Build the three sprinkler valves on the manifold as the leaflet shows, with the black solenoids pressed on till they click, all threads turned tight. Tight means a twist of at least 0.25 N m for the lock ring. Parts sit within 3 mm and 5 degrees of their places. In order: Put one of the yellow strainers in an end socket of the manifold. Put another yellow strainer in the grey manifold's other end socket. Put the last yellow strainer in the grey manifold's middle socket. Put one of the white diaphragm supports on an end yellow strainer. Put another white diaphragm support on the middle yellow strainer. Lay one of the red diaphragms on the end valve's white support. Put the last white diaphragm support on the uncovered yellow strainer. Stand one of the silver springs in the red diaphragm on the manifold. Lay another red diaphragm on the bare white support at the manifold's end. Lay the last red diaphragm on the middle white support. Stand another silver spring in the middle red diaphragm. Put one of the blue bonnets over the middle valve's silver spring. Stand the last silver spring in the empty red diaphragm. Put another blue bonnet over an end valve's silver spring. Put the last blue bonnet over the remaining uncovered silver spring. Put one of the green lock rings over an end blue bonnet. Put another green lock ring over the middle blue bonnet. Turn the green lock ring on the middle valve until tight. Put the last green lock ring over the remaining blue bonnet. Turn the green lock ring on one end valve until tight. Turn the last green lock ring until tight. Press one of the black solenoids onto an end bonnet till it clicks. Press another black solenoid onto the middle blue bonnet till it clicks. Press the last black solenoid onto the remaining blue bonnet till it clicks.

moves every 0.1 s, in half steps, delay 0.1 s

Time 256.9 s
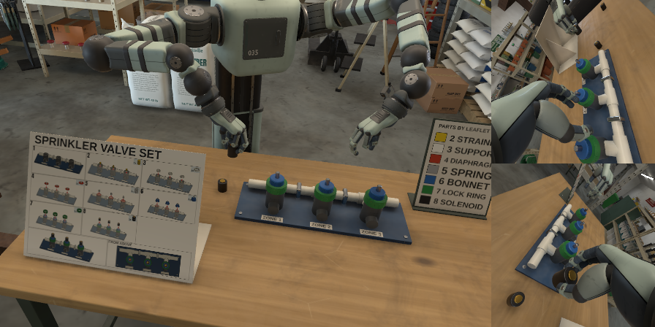C535 R503630453500600500593500464023t513521604i520556605m505557605r492536547e415579474 L586626452500600500591500541042t512488604i520434605m505433605r492466556e615543523

R601478461498494499500t501507499m500497499
R595480464498494499500t501506499r500499501
R585480468497494501500t500505499i499497499m500498499
R564484476t500504499i499498499r500499502e572500471
R539490486500498500500t500503500m500499500r500499503
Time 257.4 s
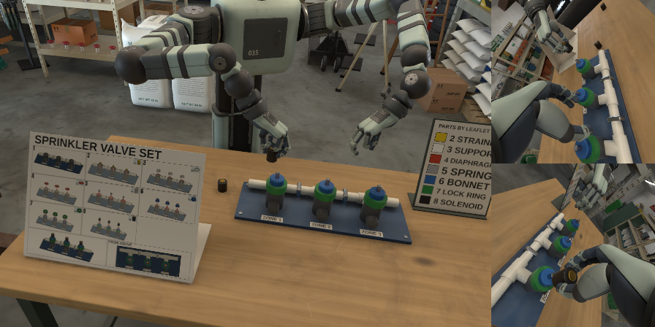C535 R527625444500600499595500468024t513520605i520556605m505557605r492535548e439578461 L586626452499600500591500541042t512488604i520434605m505433605r492466556e615543523

R517494496i500498500
Rt501507499i500497500m500497500
Rm500497499
Rt500506499
Rt500504499
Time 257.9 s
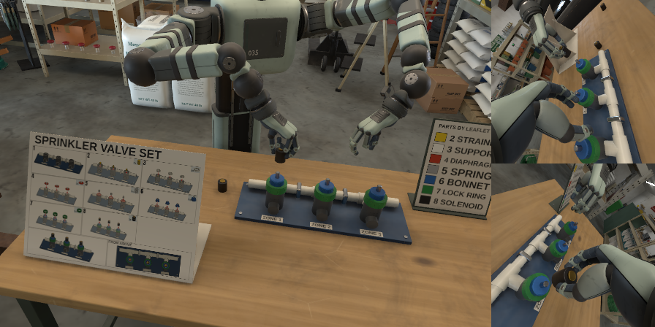C535 R530624443500600500595500469023t513521605i520557606m505557605r492535550e441578460 L586626452500600500591500541042t512488604i520434605m505433605r492466556e615543523

Rm500498499r500500501
R499500502t500503499i499498499
R497500501m500499500r500500502
hold
Rt500505499i500498500m500498500
Rt501508499i500496500m500496499
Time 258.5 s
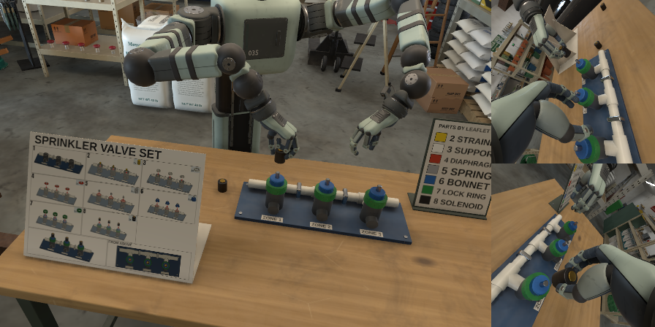C535 R529624443500600500595500469024t513520605i520557605m505557605r492535552e441578460 L586626452499600500591500541042t512488604i520434605m505433605r492466556e615543523

Rr500500498
R499506502t501506499m500497499
R499520502t500505499i499497499
R499534502t500504499m500498499
R499540502t500503499i499498499r500500501
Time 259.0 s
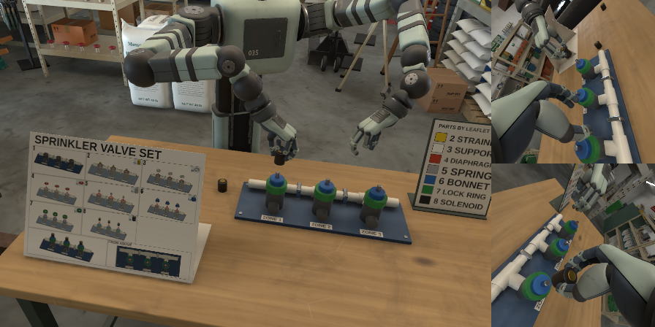C535 R529628443500600500595500469023t513520605i520556606m505557605r492535551e440580460 L586626452499600500591500541042t512488604i520434605m505433605r492466556e615543523

R498540503t501510498i499495499m500496499
R500534504t502520494i499491497m500491497
R500528504t503529489i498486495m500487494r500500498
R501522503t503529489i498486495m500486494
R499516502i498486495
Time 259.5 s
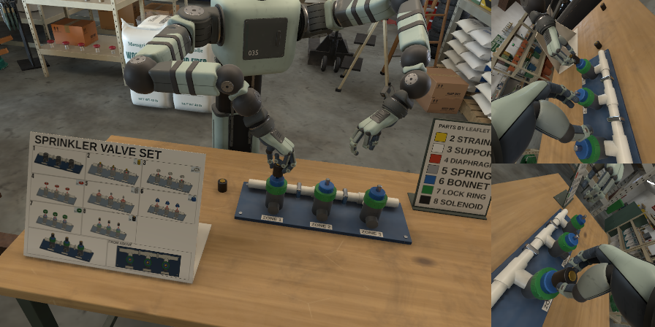C535 R529637443500600500595500469021t513522604i520555605m505556605r492535551e440584461 L586626452500600500591500541042t512488604i520434605m505433605r492466556e615543523

R499514502r500500498
R499514502i498486496
R499520502e503518502
R499522502i498487496r500501499
hold
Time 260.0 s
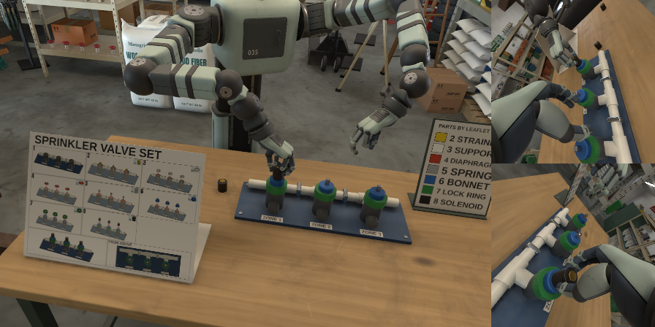C535 R529639443501600499595499468021t513521605i520555605m506555605r492535548e440586461 L586626453500600500591500541042t512488604i520434605m505433605r492466556e615543523

R499516502
R499508502
R499502502
R499496502
R499492502
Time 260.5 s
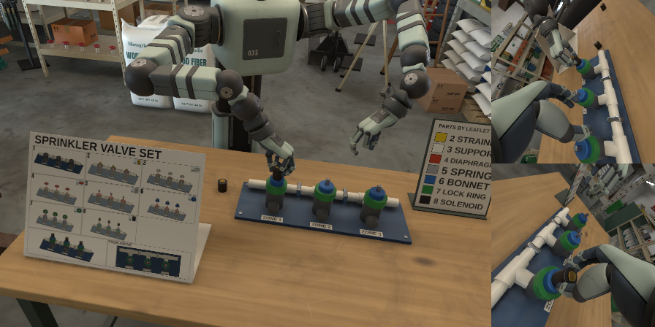C535 R529639443500600500595500469021t514521605i521554605m506555605r492536548e440585461 L586626452499600500591500541042t512488604i520434605m505433605r492466556e615543523

hold
hold
R499496502t501522493i498490497m499490496
Rt500508498i499496499m500497499
R499498502t500499500i500501500m500501500
hold
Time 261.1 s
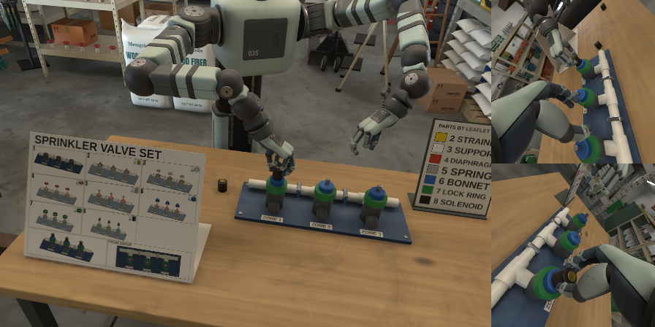C535 R529639443500600500595500469023t514520605i521556605m506556605r492536548e440585461 L586626452499600500591500541042t512488604i520434605m505433605r492466556e615543523

Ri500501500
Rt500500499m500501500
Rt500498500i500503500m500503500
Rt500494500i500507500m500507500r500499502
Rt499493500i499509500m500508500r500499504
Rt499495500i499506500r500499505
Rt499498500m499503500r500499505
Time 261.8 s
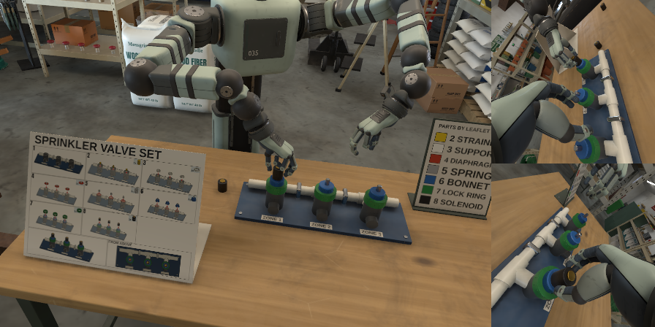C535 R529639442500600500595500468038t513513605i520564606m506564605r492535550e440585461 L586626452499600500591500541042t512488604i520434605m505433605r492466556e615543523

R501496503r500499504 L498498503
R501484503t500501500 L488500509
R498470503t500501500 L471504517
R488454504 L446510528
R475444506t500499500i500501500m500501500 L424514540
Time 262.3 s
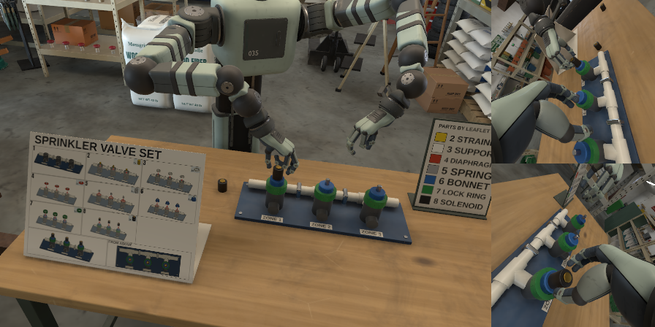C535 R529634443500600500595500469040t513513605i520566606m505566605r492533555e439582461 L582627455500600500591500541042t512488604i520434605m505433605r492466556e615542524

R443466509e455490517 L408514547
R413496515 L401516550e491500488
R398516517 L399518546e486506480
R394520517 L399518542
R394520517 L400518533
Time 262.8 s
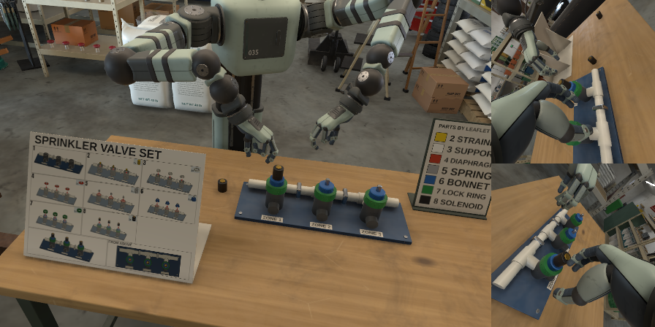C535 R509631446500600499595500469042t513512605i520566606m505567605r492533555e419580471 L557632466500600500591500541042t513488604i520434605m505433605r492466556e611541520

R397522519 L402518527
R398522522 L401518517
R400520525 L400518507
R402520529 L398518498
R402520534 L398518491e424526449
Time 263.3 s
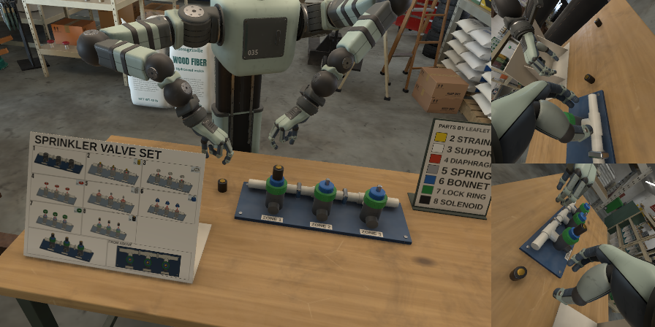C535 R481637451500600499595500469042t513512605i520566606m505567605r492533555e398574493 L529637470500600500591500541042t513488604i520434605m505433605r492466556e595543507

R406520539501500498500 L399518485e421532454
R408520542 L398518479e417532459
R411520546 L401520477500500500500
R412520552 L408526479
R413520557e490454574 L428538484
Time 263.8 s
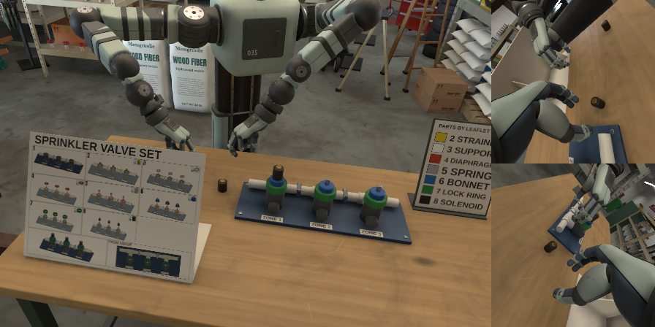C535 R455643462501600500595499469042t513512605i520566606m505567605r492533555e390564517 L501643464500600500591499541042t513488604i520434605m505433605r492466556e572552496

R416520561 L452548490499500502500
R418520565 L477544495
R422520567 L494532499
R420518569 L502516501
R420518569
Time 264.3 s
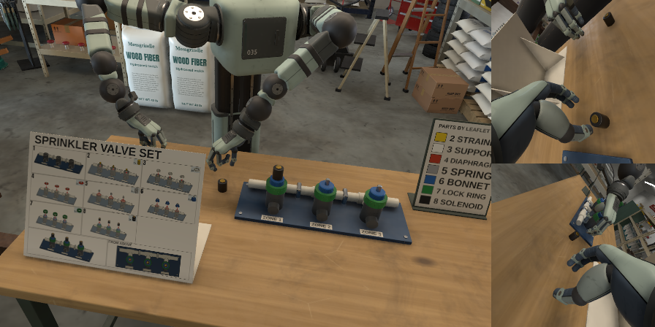C535 R432649478500600500595500469042t513512605i520566606m505567605r492533555e391554535 L491653462500600501591500541042t513488604i520434605m505433605r492466556e565561494

R424520566 L501500503
R431518559
R451512542
R469506528
R487502513500500500500
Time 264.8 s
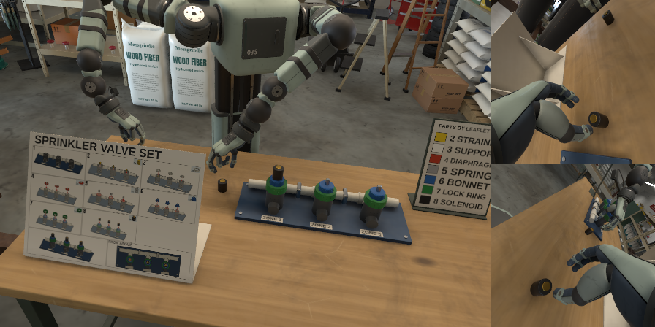C535 R414653493500600500595500469042t513512605i520566606m505567605r492533555e392550541 L491654462500600500591500541042t513488604i520434605m505433605r492466556e565561494

hold
hold
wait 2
R502498504 L499498502
hold
hold
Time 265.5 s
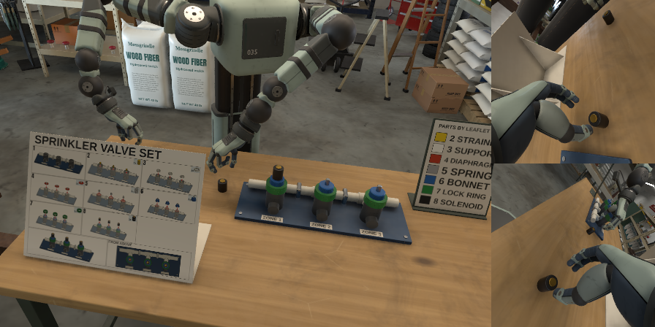C535 R413654494500600500595500469042t513512605i520566606m505567605r492533555e393550541 L491654462500600500591500541042t513488604i520434605m505433605r492466556e564561494

hold
R499518502 L503520499
R497540501 L504540498
R496552500 L501554498
R497554501t500502500i500498500m500498500 L501556498t500498500i500502500m500501500
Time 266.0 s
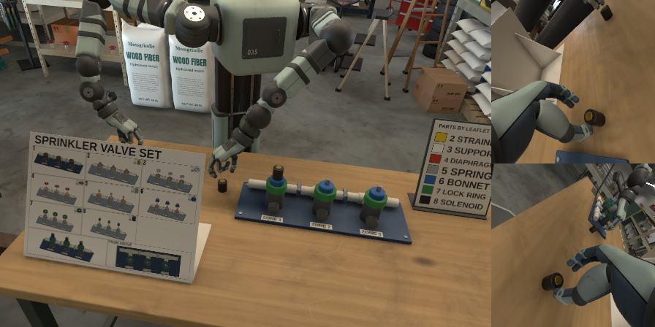C535 R412661493500600500595500469042t513512605i520566606m505567605r492533555e391555538 L491661461500600500591500541042t513488604i520434605m505433605r492466556e563567493

R501544503t500505500i500495500m500495500e493520481 L499544502t500495500i500505500m500505500e500550500
R501526503t500505500i500495500m500495500 L501528503t500495500m500508500
R502512504t500505500i500494500m500495500 L503512502t500496500i500505500m500505500
Rt500505500i500494500m500495500 L502502504t500496500i500505500m500505500
Rt500504500m500495500 Li500504500m500504500
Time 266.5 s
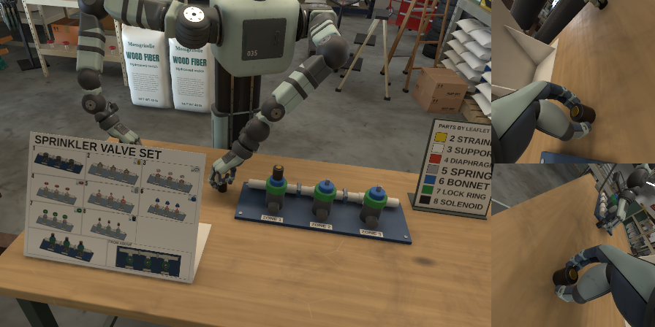C535 R412668493500600500595500469029t513518605i520559606m505560605r492533555e390559534 L491668461500600500591500541029t513483604i520441605m505440605r492466556e563574493

R499498502t500501500i500498500m500499500 Lt500496500i500503500
Rt500508498i499495499m500496499 Lt500499500i500501500m500501500
Rt501515496i499492498m500493497r500500498 Lt501488497i499506498m500505498r500500498
Rt501517495i499491497m500492497 Lt502479493i499510497m500509496
Rt501514497i499492498m500494498r500500497 Lt502478493i499511497m500510496r500500497
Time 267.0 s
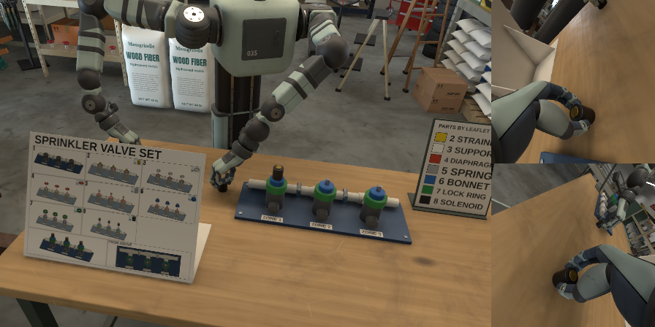C535 R412668493500600500595500469022t513522604i520556605m505557605r492533554e390559534 L491669461500600500591500541022t513478604i520443605m505444604r492466554e563574493

Rt501513497m500493498 Lt502480494i499511497
Rt501512497m500494498r500500498 Lt501482495m499509497r500500498
Rt501510498i499494499m500495499r500500498 Lt501484496i498509498m499508498r500500498
Rt501508498i499495499m500496499r500500498 Lt501487497i499507499m500506499r500500498
R501496503t500505499i500496499m500497499r500500498 L502496501t501491498i499505499m500503499r500500498
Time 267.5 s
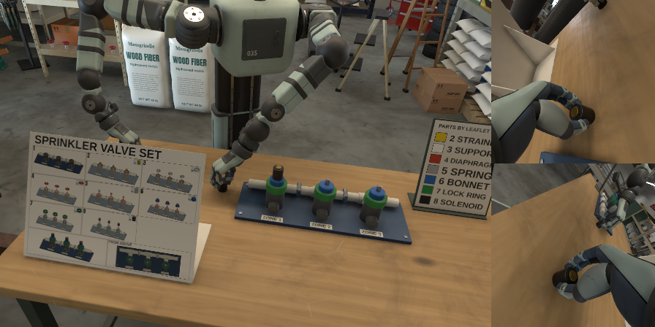C535 R412668493500600500595500469023t513521604i520556606m505557605r492534550e390559534 L491669461500600500591500541022t512479604i520444605m505444605r492466551e563574493

R501484503t500504499i500497499m500498499r500501499 L502486501t501494499i499503499m500502499r500500498
R504470500t500503499i500498499 L501470503t501496499m500501499r500499498
R518452497500498500500m500499500r500501501 L502444504t501497500i500502500
R536440491500496500500t501506499i499497499m500498499 L507422504m500501500r500499500
R564446480500496500500t501510498i499495499m500496499 L517416506t501494498i500504499m500503499
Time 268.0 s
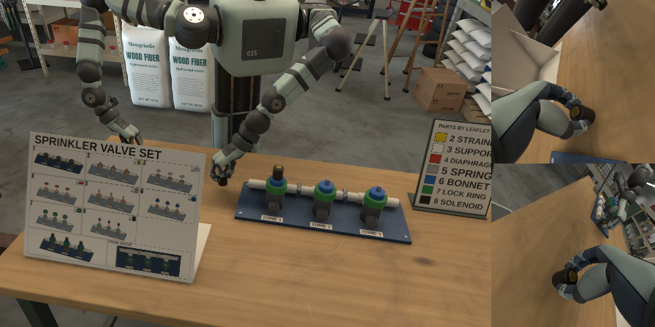C535 R416659492500600500595500470024t513520604i520556605m505557605r492535550e391553538 L491657461500600500591500541024t513480605i520443606m505444605r492465549e565565493

R589460470500494500500t501514497i499493499m500494498r499501499 L529420506t500494499m500502500
R599468465500494500500r500501498 L545432504m500503500e544450513
R599470465500494500500t501512497i499493498 L561446504t500493499i499505499m500504499e558460517
R601470466500494500500t501510498i499494499m500495499r500501498 L580462507t501491498
R603470467t501507499i499496499m500497499 L594472508t501493499m500503499
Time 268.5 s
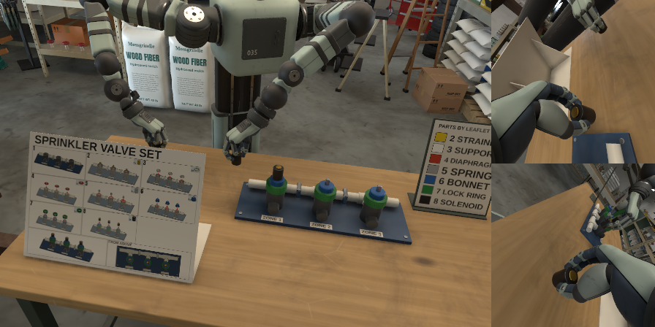C535 R441650483500600500597500475023t513521604i520556606m505557605r492536548e390556532 L505641462500600500591500541023t513480605i520444605m505444605r492465549e579551498

R603470467498496499500t501506499 L601480508t501495499i499503499m500502499
R600470467498494499500t501505499i500497499m500498499r500499501 L602482509t501496499r500500501
R599470465500494500500t500504499i500498499r500499502 L603484504i500502500m500501500r500500502
R599470465500494500500t500503500m500499500r500499503 L602484499t500497499e567490541
R601470466500494500500r500499503 L601484492t500493499i500504500m500502500e560496539
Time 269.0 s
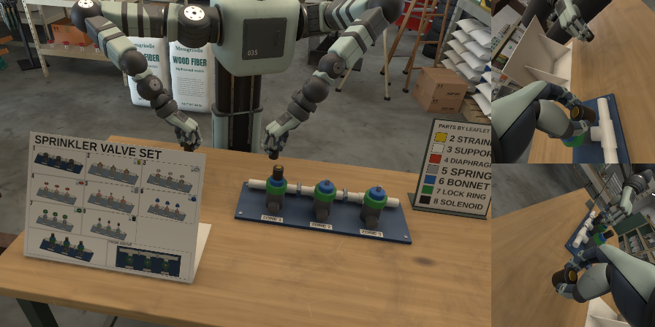C535 R469642473500600500598500480024t513520605i520556605m505557605r492535549e391567511 L533636463500600500591500541024t513480604i520443606m505444605r492465551e599546508

R601470466t500506499i499497500m500498500 L600484486t500494499i499504499
R600470467500496500500 L599484481t500495499
R600470467497494501500t501504499i500498499m500499499 L596484474t500496499i499503499
R600470467497494501500t501503499i500498499 L593482468t501497499m500501499
R601470466500494500500t500502499r500500501 L593482463t501497500i500502500r500501501
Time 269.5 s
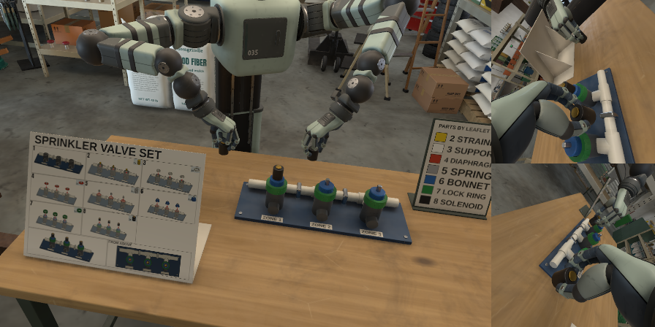C535 R496634463500600500599500485024t513520605i520557605m505557605r492535551e407578482 L560632456499600500591500541023t513480604i520444606m505444605r492465551e610545517

R600470467500494500500t500504499 L592484458
R600470467t500508498i499496499m500497499e599508427 L589484451498500499500t500493499i500503499m500502499
R598470466498496499500t501513497i499493498m500495498r500500498e601506438 L588484448t500494499
R600470467498494499500t501514496i499492498m500493498 L588482448t500495499m500502500
R600468467500494500500t501514497 L581484451t500496499m500501500
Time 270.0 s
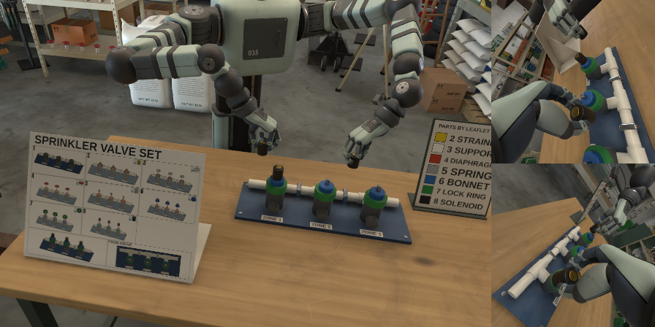C535 R524626453501600500599499490023t513521604i520556605m505557605r492535551e434579462 L584628442500600500591500541023t513480605i520444605m505444605r492466552e610549515

R598468466500494500500r500500498 L572486455t501497500i499502500
R599470465498494499500t501513497 L554490470r500500501
R598470466498496499500t501512497i499494498m499495498r500501498e606478483 L534492483
R596472470498496499500t501509498i499495499m499496499e607478490 L513494494t500497499
R589482473498496499500t501508498i499496499m500497499r500501499e602480499 Lr500500501
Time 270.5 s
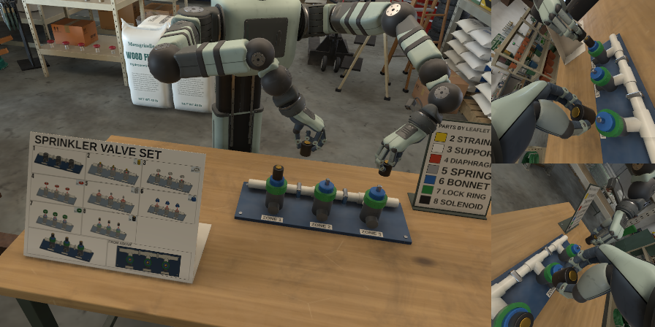C535 R551618443500600501600500495023t513521604i520556605m505557605r492535548e462572456 L597626434499600500591500541024t513481605i520444606m505444605r492466553e607555510

R568504476498496499500t501507498e580492504
R544528485498496499500t500506499e553506505 Lt500498500
R520534491498496499500m500497499e531518503
R506526499t501509498i499495499 Lt500497500
R496516502m500496499
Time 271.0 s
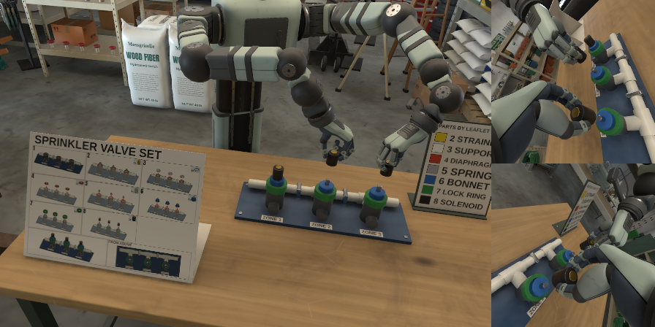C535 R563624439500600500600500498023t513520604i520556605m505557605r492536548e475573457 L597626434500600500591500541024t513481605i520444606m505444605r492466554e607555510

R496504502
Rt500508498
hold
Rt500507499m500497499 Lr500500501
Ri500496499
R495498504 L496498502
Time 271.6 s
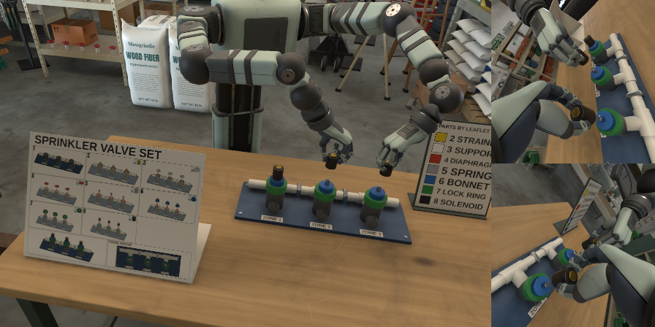C535 R563625439500600500600500498023t513520604i520556605m505557605r492536548e475574457 L597626434500600500591500541024t513481605i520444606m505444605r492466554e607555510

R493498503 L495498504i500501499
Rt500506499i499497500m500498500r500500501 L495498504
Rt500505499
Rt500504499i499498499m500499499r500499502 Lt500498499
Rt501503499i500498499r500499502
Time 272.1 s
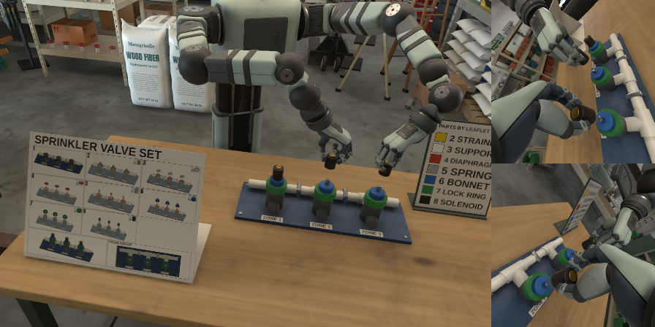C535 R562625439500600500600499498024t513520605i520556606m505557606r492536549e474574457 L597626434500600500591500541024t513481605i520444605m505444605r492466555e607555510

R499506502t501502499m500499499r500499503 L497504501t500497499i500502500
R500520500t501504500 L495520497t500493499i500503500m500502500
R501532498t500508498i499496499m500497499 L493534496t501489498i499505499m500504499r500500498
R499538497t501513497i499493498m500494498r500500499 L495540497t501489498i499506499
R500538500t501520494i498490497m499491497r500501498 L497540501t501484496i499509498m500507497r500500498
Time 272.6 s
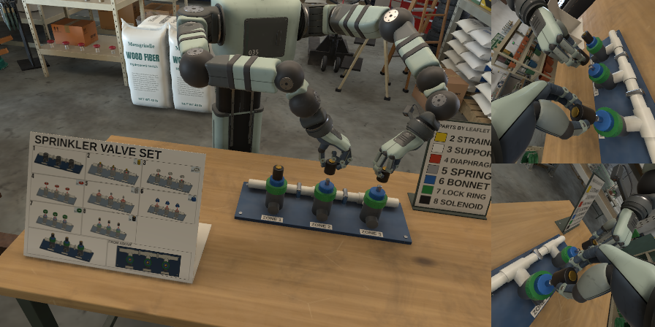C535 R563631438500600500600500498023t513521604i520556605m505557605r492535551e475577457 L596633433500600500591500541022t513479604i520444606m505444606r492466553e606560508

R498536503t502527490i498486495m499487495 L498536503t502476492i498513496m499512495r500500498
R498528503i498486496r500500498 L498528503t503472490i498515495m499513494r500500498
R496522502i498485495r500501498 L496522502t503471489i498516494m500514494r500500498
R498518503 L496518502m500513494r500500498
R499514502r500501498 L497514501r500500498
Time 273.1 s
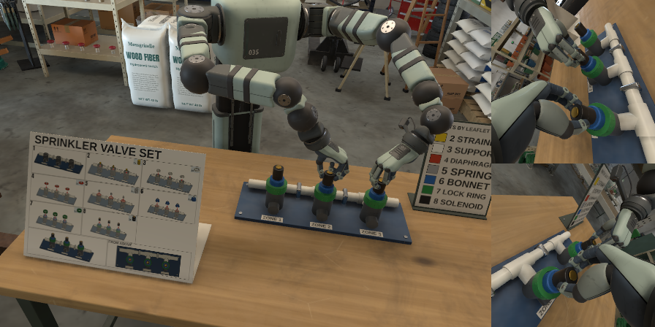C535 R563639438500600500600500498021t513522604i520556605m504556605r492536548e475581458 L596640433500600500591500541020t512479604i521445605m505446605r492466550e605565507

R499512502 L497518501i497514495m499512495r500500498
R497518501 L497522501
R498522499 L497526501
Lr500499499
R497516501 L498520499
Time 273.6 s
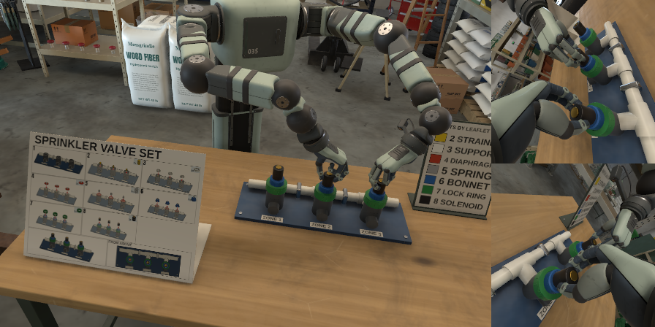C535 R563639438502600499600498498021t512522604i520555605m504556604r492536547e475581458 L596641434500600499591500541020t512479604i520446605m505447604r492466548e605567506

R497510501 L498514499
R498502499 L498506499
R497496501 L497498501r499499499
R497492501e503504499 L497496501
Re503502499 L497496501
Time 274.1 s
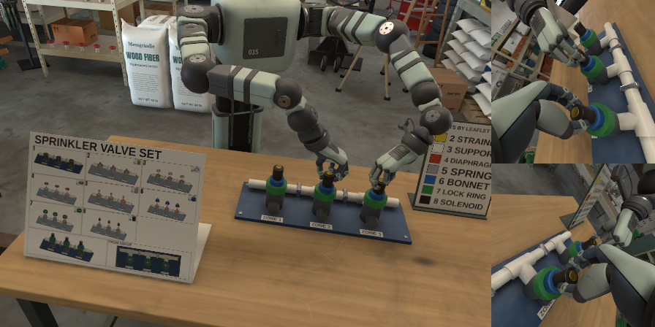C535 R563639438500600500600500498021t512522604i520555605m504556604r492536547e475581458 L596641433500600500591500541020t512479605i521446605m505447605r491464547e605565507

hold
R496496502500500500500
Rt504527490i498486496
R499502502 L497500501
R499512502 L497510501
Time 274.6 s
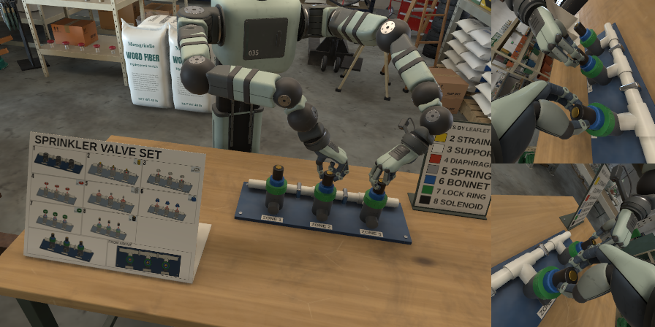C535 R563638438500600500600500498021t513522604i520556605m504556605r492536547e475581458 L596641433500600500591500541020t512479605i521446605m505447605r491464547e605565507

R497520501 L497520501
R497526501 L497528501
R497530501 L498532499
L498532499
R497524501 L498528499
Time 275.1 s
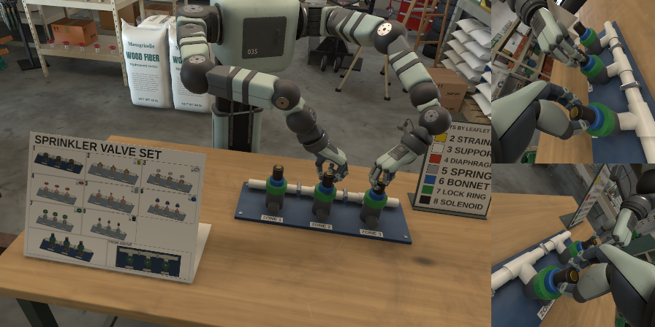C535 R563640438502600499600498498021t513522604i520555605m504556604r492536547e475582458 L596641433500600499591500541020t512480604i520446605m505447604r491464547e604567506

R497514501 L498520499
R497506501 L500512500
R499498502 L500504500
R499494502 L497500501
L497500501
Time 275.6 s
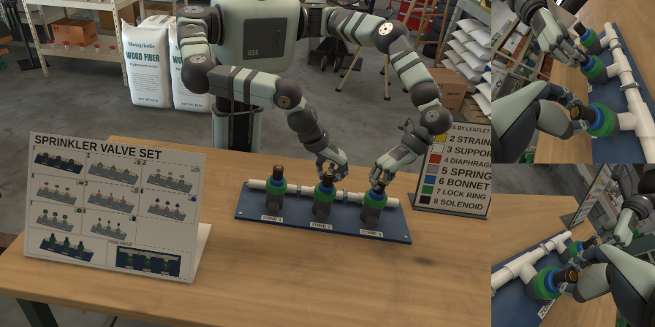C535 R563639438500600500600500498021t513522604i520555605m504556604r492536547e475581458 L596641433500600500591500541020t512480604i521446605m505447604r491464547e605566507

hold
L497500501
hold
R497500501 L497506501
R497512501 L497516501
R499522502 L497526501
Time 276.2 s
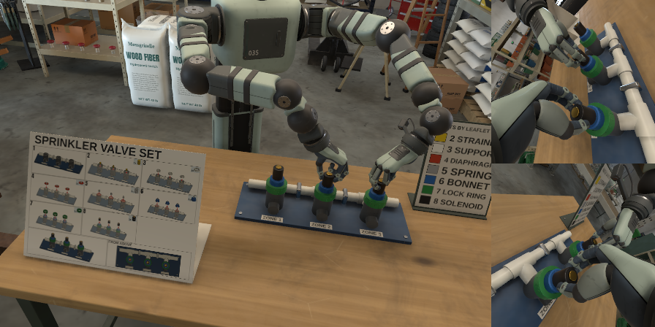C535 R563639438501600499600499498021t513522604i520555605m504556604r492536547e475581458 L596641433500600500591500541020t512480604i521446605m505447604r491464547e605566507

R497532501 L498536499
R497536501 L498542499
hold
R498528499 L500536500
R498518499e503514502 L500526500
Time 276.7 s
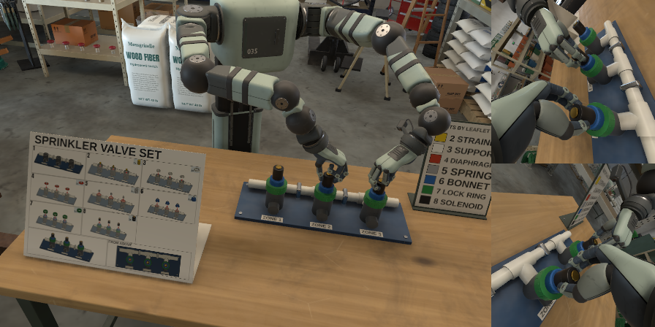C535 R563640438502600499600498498020t513522604i520554605m504555604r492536547e476582458 L596641433500600498591500541020t512480604i520447604m505448604r491464547e604568506

R498508499 L500516500
R497500501 L500508500
R497494501 L499502502
hold
hold
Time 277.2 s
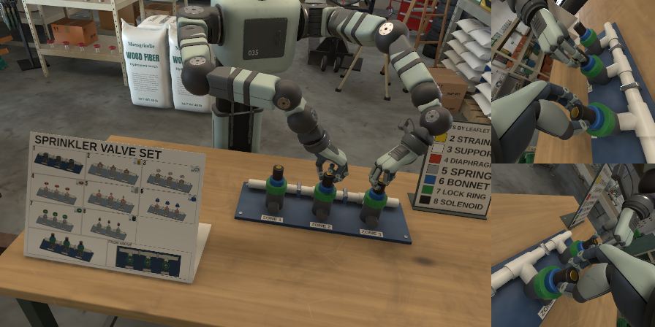C535 R563640438500600500600500498021t513522604i520555605m504556604r492536547e475582458 L596641433500600500591500541020t512480604i521446605m505448604r491464547e605566507

hold
R499496502 L499500502
R499494502 L499496502
R498492503 L499492502
R498490503 L498488503
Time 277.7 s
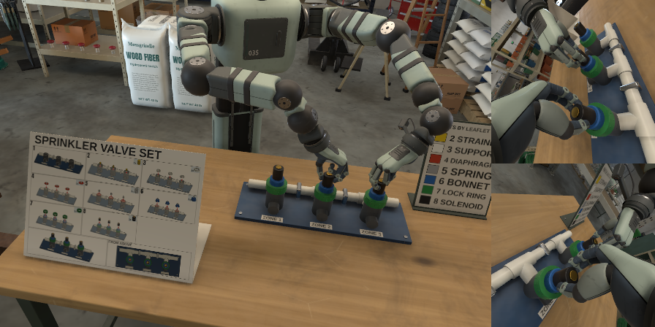C535 R563639438500600500600500498021t513522604i520555606m504556604r492536547e475582458 L596641433500600500591500541020t513479604i521446605m505447605r491464547e605565507

hold
Lt503471489i497515495m500512494
hold
Rt502527490
R498492503t501521493i498489496m500491496 Lt502478493i498511496m500510495
R498494503t500507498i499496499m500497499 L497492501t501492499i499504499m500503499
R498496503t501500500i500501500m500501500 L497494501t500501500i500499500m499500500
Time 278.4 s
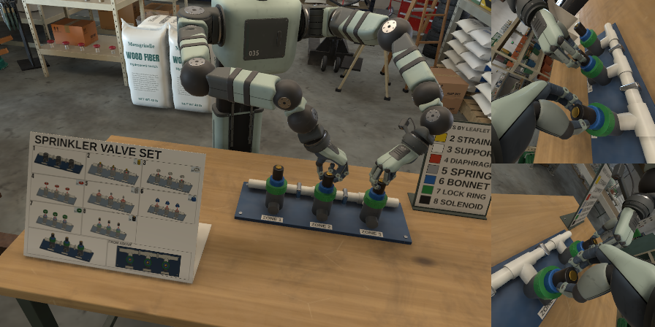C535 R563639438500600500600500498022t513521604i520556606m504556605r492536547e475581458 L596640433500600500591500541021t513480605i520445605m505447605r491464547e606564507

Rt501500500 Lm500499500
Rt500500499i500501500m500501500 L498496503i500499500m500499500
Ri500501500m500501500 Lt500500499i500499500m500498500
Rt500498500i500503500m500503500 Lt500502500i500497500m500497500
Rt500494500i500507500m500507500r500499502 Lt500505500i500494500m500493500r500501502
Rt500492500i500508499m501508500r500498505 Lt500507500i500492500m500490500r500501504
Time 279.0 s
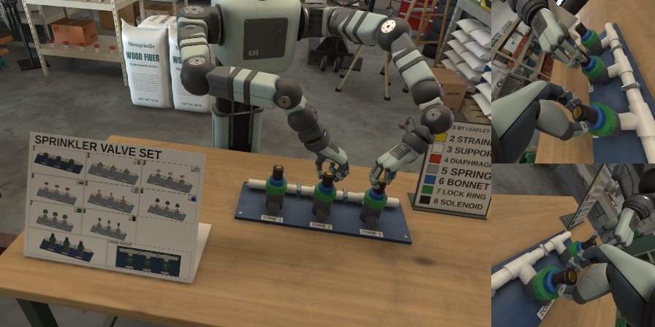C535 R563639438500600500600500498028t513518604i520559606m504559605r492536547e475581458 L596640433500600500591500541027t513483605i521441606m505443605r491464547e605564507

Rt500495500m501505500r500498506 Lt500504500r500500505
Rt500498500r500499505 Lr501501505
Rr500499504 Li499499500r501501504
Rt500501500 Lr500501503
L497498505
